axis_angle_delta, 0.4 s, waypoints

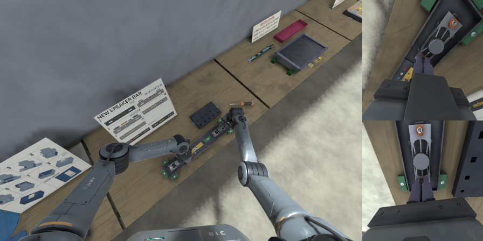R 524 -353 38, 0 -1 -100, 76 65 0, 7. L 312 -25 37, 0 0 -100, 54 84 0, 8. Base. Head -4 68. Camera 217 -4 945, 38 -3 -93, -7 -100 0

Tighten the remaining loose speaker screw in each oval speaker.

right position: 0.0 0.1 -0.1; rotation: 0.01 0.00 -1.00 35.6; gripper: 0.0
left position: -0.1 0.0 -0.1; rotation: 0.00 0.00 -1.00 45.2; gripper: 0.0
base: 0.0 0.0 0.0
